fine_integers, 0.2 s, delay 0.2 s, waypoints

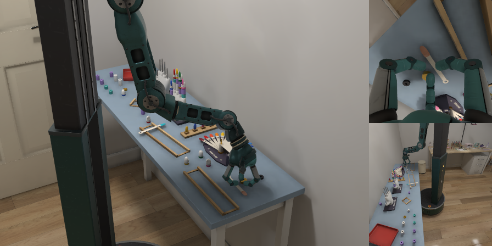R 444 13 806, 0 -1 -100, -88 47 -1, 22, tips 0 -19 136, 17 10 136, -17 10 136. Base. Camera 444 -1397 1870, -12 85 -50, 99 13 -1
44433,1297,80593,16114,-26936,215,2196,0,-1870,13589,1704,984,13620,-1685,973,13598,0,0,0

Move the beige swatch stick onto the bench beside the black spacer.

40473,7142,80548,21717,-22704,18,2124,0,-1854,13586,1716,1004,13620,-1707,978,13598,20,0,3
